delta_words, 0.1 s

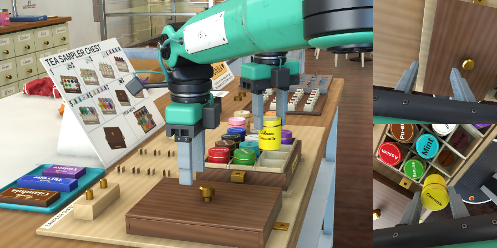R 159 299 1119, 0 100 1, 89 -1 45, 43. L -1 319 891, 0 100 0, 32 0 95, 55. Base. Camera 451, -1 26 97, 100 3 0

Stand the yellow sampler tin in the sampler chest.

R down 5 near 2 tipaway 0 close 8 L away 1 B500500500
